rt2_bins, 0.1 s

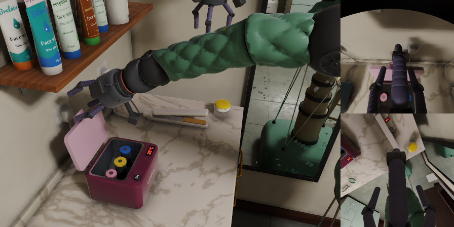R 596 -280 364, 0 0 -100, 0 -100 0, 102. L 872 60 266, 85 0 -53, 26 -87 42, 62. Camera 489 608 677, 21 -79 -57, -97 -26 0

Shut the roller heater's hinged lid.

0 128 128 128 128 128 128 0 128 128 128 128 128 128 100
